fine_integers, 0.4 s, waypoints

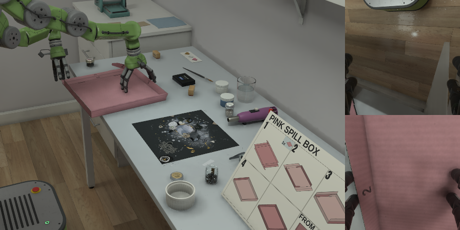R 642 9 773, 12 1 -99, -99 -8 -12, 126, tips 18 -70 146, 18 71 146, -18 71 146, -18 -71 146. L 366 323 727, -1 -43 -90, 2 90 -43, 126, tips 18 74 146, 18 -74 147, -18 -74 146, -18 74 147. Base. Camera -48 -1785 1651, 38 79 -48, 90 -43 1
64182,893,77290,-22388,20675,-1274,12552,1819,-7025,14566,1842,7127,14557,-1842,7056,14558,-1842,-7080,14589,36555,32290,72682,-352,-30620,6898,12610,1828,7421,14636,1842,-7444,14673,-1842,-7362,14630,-1842,7444,14686,0,0,0

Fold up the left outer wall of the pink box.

63731,707,76077,-22279,20628,-1487,10970,1819,-7142,14694,1842,5139,14649,-1842,5068,14655,-1842,-7108,14693,36576,32276,71079,-340,-30624,6878,12610,1829,7413,14640,1842,-7468,14644,-1842,-7452,14645,-1842,7436,14692,-12,3,1
